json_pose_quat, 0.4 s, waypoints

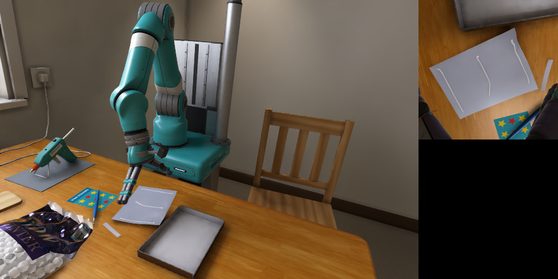R 382 141 56, 6 30 -95, 100 -9 3, 106, tips 0 -89 104, 10 89 106, -10 85 109. Camera 838 482 413, -87 -35 -35, -40 91 8
{"arm": {"position": [0.382, 0.141, 0.056], "rotation": [0.093, -0.729, -0.667, -0.124], "gripper": 0.106, "thumb": [0.000, -0.089, 0.104], "index": [0.010, 0.089, 0.106], "middle": [-0.010, 0.085, 0.109]}}

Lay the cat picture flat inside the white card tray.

{"arm": {"position": [0.375, 0.130, 0.052], "rotation": [0.105, -0.636, -0.757, -0.104], "middle": [-0.010, 0.089, 0.106]}}
